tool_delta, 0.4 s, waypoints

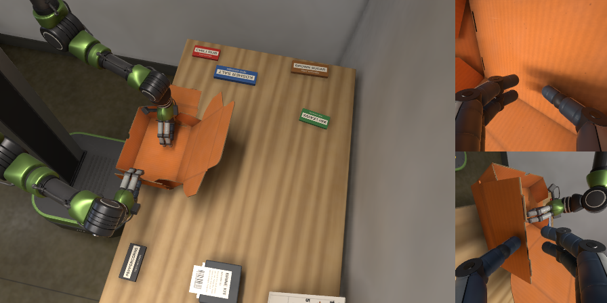R -247 1037 390, 17 46 87, 9 -89 45, 26, tips 0 -22 145, 12 21 147, -12 21 146. L -181 1170 592, 4 81 -59, 19 57 80, 30, tips 0 23 144, 12 -24 147, -12 -24 147. Base. Camera 1200, 2 91 42, 100 -2 0

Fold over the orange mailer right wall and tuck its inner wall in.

R477541569490501500499t500501500i500501500m500501500 L503508508500501500536t500536502i500500500m500500500 B500500500
